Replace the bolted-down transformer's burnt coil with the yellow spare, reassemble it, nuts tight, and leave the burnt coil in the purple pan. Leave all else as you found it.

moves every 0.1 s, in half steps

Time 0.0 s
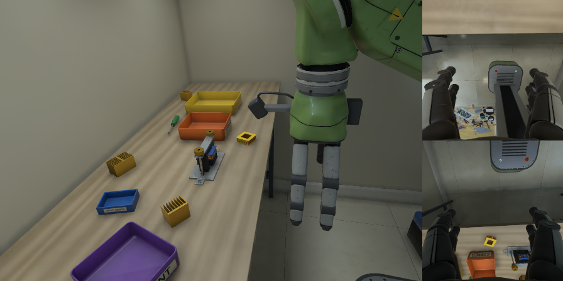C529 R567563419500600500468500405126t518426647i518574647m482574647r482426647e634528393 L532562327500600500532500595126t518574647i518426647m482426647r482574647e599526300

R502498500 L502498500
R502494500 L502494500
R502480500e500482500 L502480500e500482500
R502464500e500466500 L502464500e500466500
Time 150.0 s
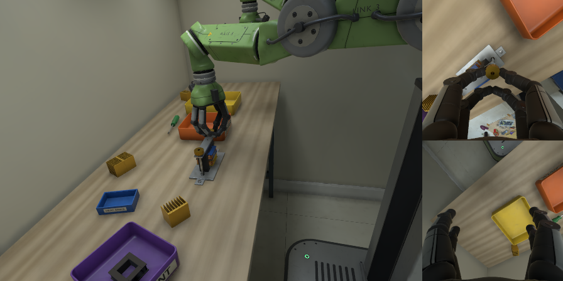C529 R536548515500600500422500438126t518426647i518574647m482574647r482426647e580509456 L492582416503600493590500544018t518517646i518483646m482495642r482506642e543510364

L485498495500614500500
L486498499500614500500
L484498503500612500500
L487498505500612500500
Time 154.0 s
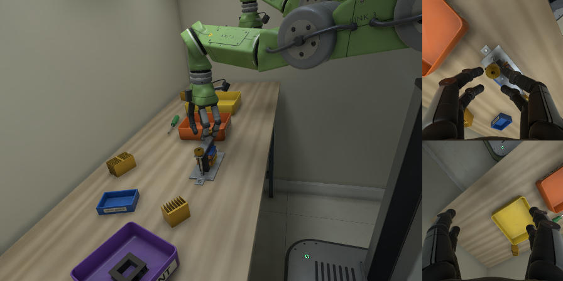C529 R536548515500600500422500438126t518426647i518574647m482574647r482426647e580509456 L487582418494600496549500413033t518524647i518476647m482476647r482524647e543514363

L514498487502386500500
L517500491502384500500
L517500493500384500500
L518498497500386500500
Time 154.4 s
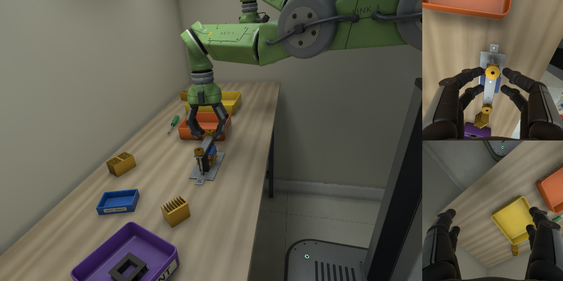C529 R536548515500600500422500438126t518426647i518574647m482574647r482426647e580509456 L490582416499600493598500482033t518524647i518476647m482476647r482524647e543509364

L518500501500386500500
L517502505500386500500
L514500508500386500500t500496500i500503500m500503500r500497500
L512500510500384500500t500491500i500509500m500509500r500492500
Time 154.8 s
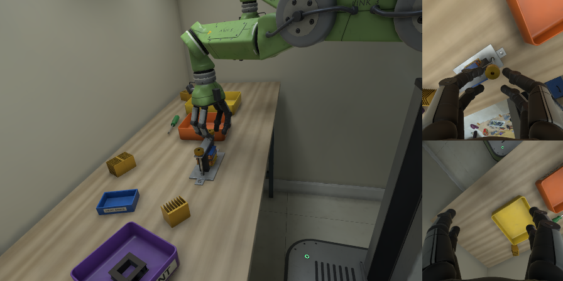C529 R536548515500600500422500438126t518426647i518574647m482574647r482426647e580509456 L494582417505600495570500571031t518524647i518476647m482477647r482524647e542505364

L510498510502392500500t500498499i500503499m500503499r500498499
L505498507502434500500t500492498i500511497m500511497r500489497
L502498500500478500500t500499500i500501500m500504500r500496500
Lt500501500i500499500
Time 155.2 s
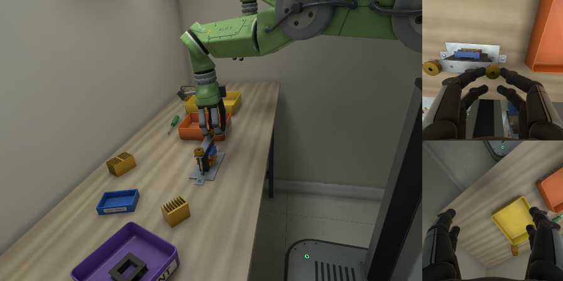C529 R536548515500600500422500438126t518426647i518574647m482574647r482426647e580509456 L495582419507600498525500597021t518518647i518481646m482486645r482515645e542503364

L502498498500500500500m500501501r500498501
Lt500493498i500509497m500506498r500494498
L502500498500508500500t500486495i500519493m500515493r500485493
L499500492500548500500t500481492i500526489m500521489r500479489
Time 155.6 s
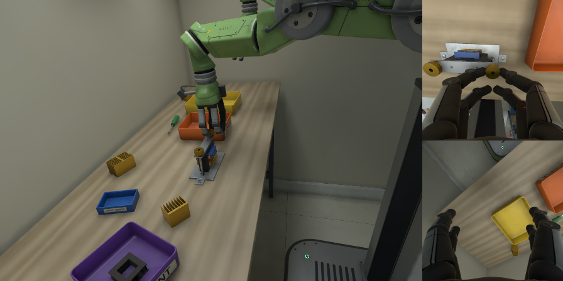C529 R536548515500600500422500438126t518426647i518574647m482574647r482426647e580509456 L495582419507600497532500595019t518517646i518482646m482494643r482507643e542503365

L493498487500592500500t500483493r500484492
L491498483500610500500i500526489m500513493
L487498486502614500500i500525489m500513494
L486498490502614500500t500483493
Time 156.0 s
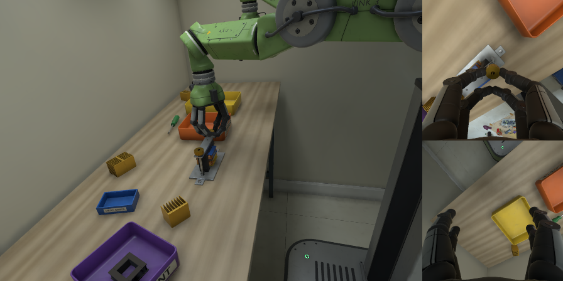C529 R536548515500600500422500438126t518426647i518574647m482574647r482426647e580509456 L492582416504600494591499540018t518517646i518483646m482495642r482506642e542505364

L485498495500614502500
L486498499500614502500
L486498501500614500500
L485498505500616500500
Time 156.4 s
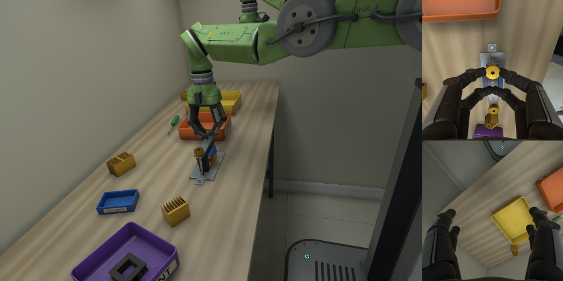C529 R536548515500600500422500438126t518426647i518574647m482574647r482426647e580509456 L488582416497600493590500456018t518517646i518483646m482495642r482506642e542509364

L487498508500616500500
L490498512500614500500
L494498513502614500500
L497498515502614500500
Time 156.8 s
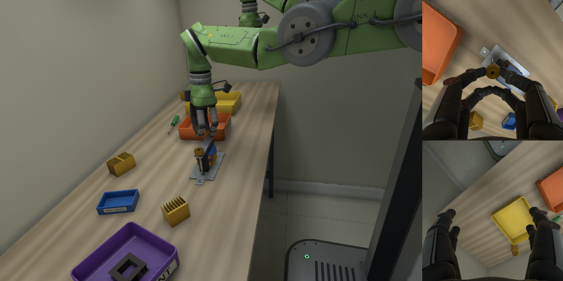C529 R536548515500600500422500438126t518426647i518574647m482574647r482426647e580509456 L486582419494600498524500403018t518517646i518483646m482495642r482506642e543513364

L501498516500614502500
L505498515500614502500
L509498515500614500500
L510498512500614500500
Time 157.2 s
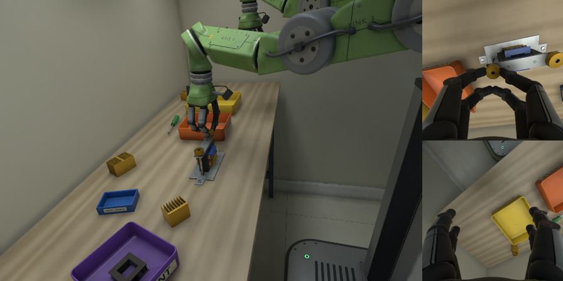C529 R536548515500600500422500438126t518426647i518574647m482574647r482426647e580509456 L487582423494600504442499419018t518517646i518483646m482495642r482506642e543516363

L514498510500614500500
L516498507500614500500
L517500505500614500500
L518498501500614500500
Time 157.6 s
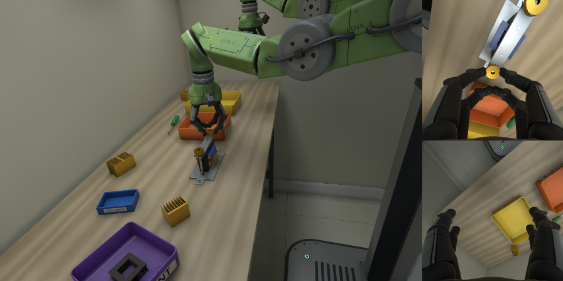C529 R536548515500600500422500438126t518426647i518574647m482574647r482426647e580509456 L490582424498600507402499481018t519517646i518483646m482495642r482506642e543519363

L520498496500614498500
L517500493500614498500
L516498489500614500500t500486495i500518493m500510495r500490496
L514498487500614500500t500496499i500507498m500503499r500497499
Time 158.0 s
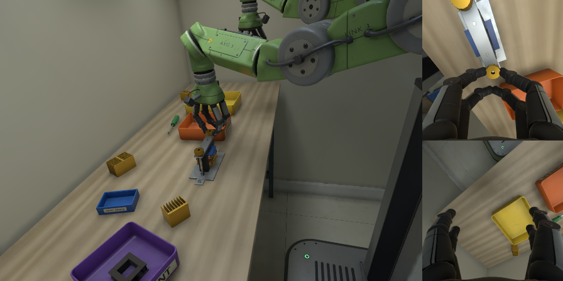C529 R536548515500600500422500438126t518426647i518574647m482574647r482426647e580509456 L493582423504600505422500563018t519517646i518483646m482495643r482506642e543521363

L512500486500606500500t500501500i500499500m500499500r500501500
L506500489500566500500t500501500m500499500
L501500496500516500500t500502500i500499500m500498500r500502500
L496498503500454500500t500502500i500498500m500498500r500502500
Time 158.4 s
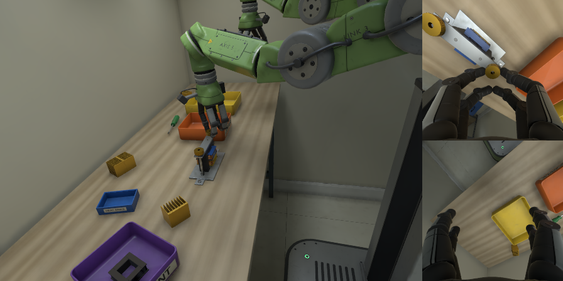C529 R536548515500600500422500438126t518426647i518574647m482574647r482426647e580509456 L494582422506600503457500590023t519519647i518480646m482492643r482508643e543523363

L493496507500408500500t500506500i500495500m500492501r500508501
L490496510500388500500t500505500i500494500m500488502r500512502
L487496508500384500500t500503500i500496500m500487503r500512503
L487496505502384500500i500499500r500509502
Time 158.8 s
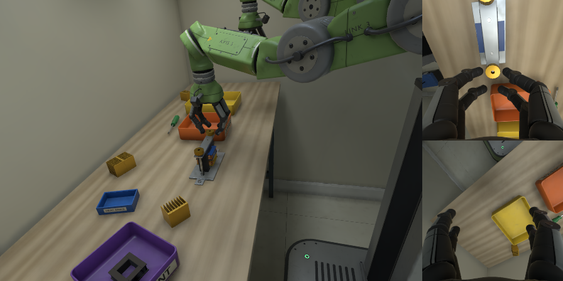C529 R536548515500600500422500438126t518426647i518574647m482574647r482426647e580509456 L492582424502600506404500528033t519524647i518475647m482481645r482519645e543520364

L486498499502386502500m500494502r500505502
L485500495500386500500r500503501
L484498493500386500500
L486498490500386500500m500499500
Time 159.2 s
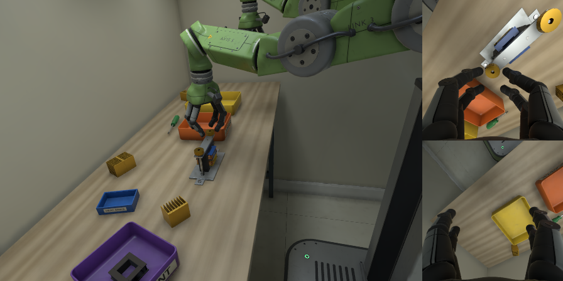C529 R536548515500600500422500438126t518426647i518574647m482574647r482426647e580509456 L488581424497600506411500454033t519525647i518476647m482477647r482523646e543517363

L490500488500384500500r500501500
L491498485500384500500
L495498483500386500500
L499498482500386500500
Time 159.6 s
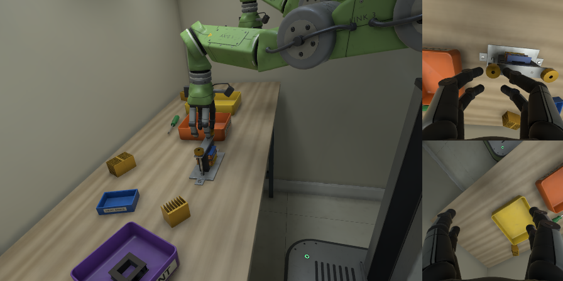C529 R536548515500600500422500438126t518426647i518574647m482574647r482426647e580509456 L486582420493600501489500401033t519525647i518476647m482476647r482524647e543514363

L503498481500384500500
L507500480500384500500
L509500482500386500500
L511498484500386500500
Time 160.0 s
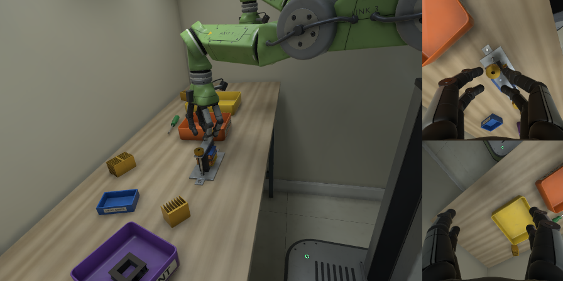C529 R536548515500600500422500438126t518426647i518574647m482574647r482426647e580509456 L487582417495600495569500428033t519525647i518476647m482476647r482524647e543510364

L514498487500384500500
L517500491500384500500
L517498495500386500500
L518498499500386500500
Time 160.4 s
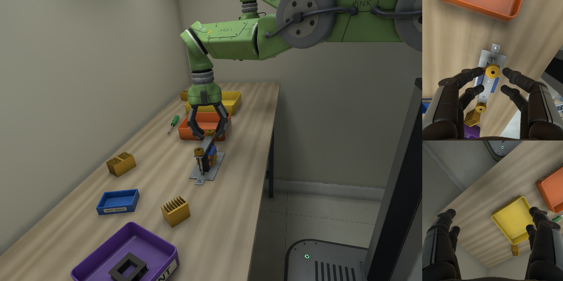C529 R536548515500600500422500438126t518426647i518574647m482574647r482426647e580509456 L490582415500600493600500496033t519525647i518476647m482476647r482524647e542506364

L518500501500386500500
L517502505500384500500
L514500508500384500500t500497500i500503500m500503500r500497500
L510500510500386500500t500491500i500508500m500509500r500492500
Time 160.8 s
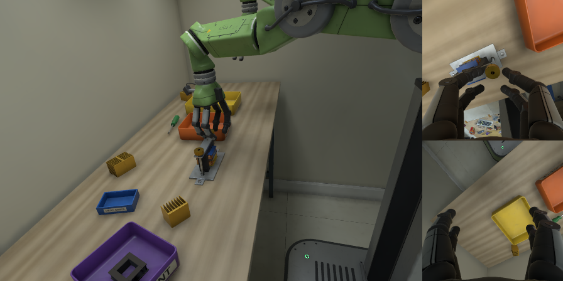C529 R536548515500600500422500438126t518426647i518574647m482574647r482426647e580509456 L494582417505600495567500575032t519524647i518476647m482477647r482524647e542502365

L508498511500394500500t500496500i500503500m500502500r500498500
L505500507500434500500t500494498i500508497m500509497r500492497
L502500502500476500500t500489496i500517494m500517494r500483494
L502498498t500483492i500525489m500525489r500475489
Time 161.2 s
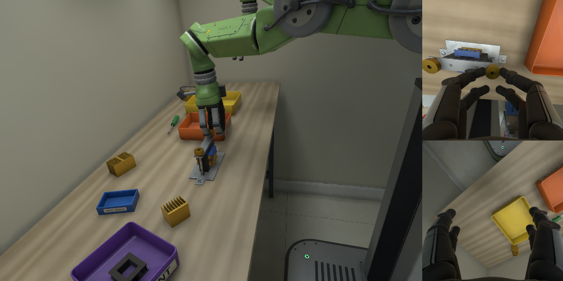C529 R536548515500600500422500438126t518426647i518574647m482574647r482426647e580509456 L495582419507600498521500598020t519518646i518481646m482487644r482514644e541502365

Lt500484493m500519491r500481492e508548490
L502498498t500483493i500524490m500512494r500488495
hold
L501498496500508502500e502508498
